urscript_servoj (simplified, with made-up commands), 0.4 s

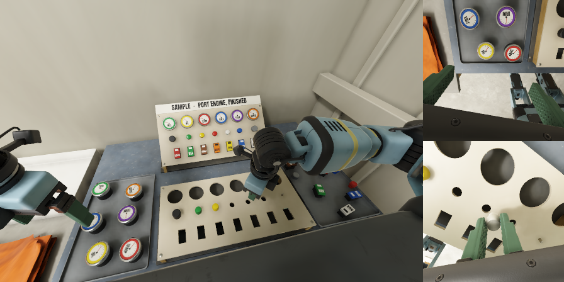R joints 90 51 -91 130 -103 87 35, 333 -197 966, 1 0 -100, 70 -71 1, 20. L joints 97 62 -66 139 104 -104 64, 287 250 1120, -1 0 -100, -24 -97 1, 110. Torso joints 503. Base. Head -11 44. Camera 114 -16 1432, 71 -14 -69, -20 -98 0
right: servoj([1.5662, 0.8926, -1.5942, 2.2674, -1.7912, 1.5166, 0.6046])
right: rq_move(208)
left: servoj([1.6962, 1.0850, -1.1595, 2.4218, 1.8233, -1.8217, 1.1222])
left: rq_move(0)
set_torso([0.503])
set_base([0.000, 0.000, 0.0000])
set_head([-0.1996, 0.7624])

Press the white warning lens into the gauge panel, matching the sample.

right: servoj([1.5362, 0.8519, -1.6075, 2.2488, -1.8290, 1.5015, 0.6298])
right: rq_move(237)
left: servoj([1.6953, 1.0863, -1.1593, 2.4216, 1.8230, -1.8206, 1.1207])
set_base([0.000, 0.000, 0.0001])
set_head([-0.1997, 0.7612])
